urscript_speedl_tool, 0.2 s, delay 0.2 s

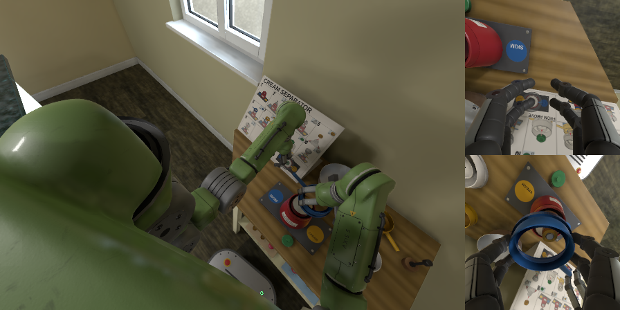R 286 603 227, 2 97 24, -100 0 8, 93, tips 18 -56 147, 18 53 147, -18 53 147, -18 -56 147. L 177 659 427, 0 100 1, -75 -1 66, 24, tips 19 20 146, 18 -20 147, -18 -20 146, -18 20 147. Base. Camera 1591, 0 83 56, 100 0 0

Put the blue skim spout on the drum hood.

speedl(in_tool([-0.010, 0.018, 0.029, -0.06, 0.04, -0.25]), a=5) # right
rq_move(97) # right
set_thumb([0.000, 0.000, 0.000]) # right
set_index([0.000, 0.000, 0.000]) # right
set_middle([0.000, 0.000, 0.000]) # right
set_ring([0.000, 0.000, 0.000]) # right
speedl(in_tool([-0.001, 0.002, 0.001, 0.00, 0.00, 0.00]), a=5) # left
rq_move(206) # left
set_thumb([0.000, 0.000, 0.000]) # left
set_index([0.000, 0.000, 0.000]) # left
set_middle([0.000, 0.000, 0.000]) # left
set_ring([0.000, 0.000, 0.000]) # left
set_base([0.000, 0.000, 0.00])
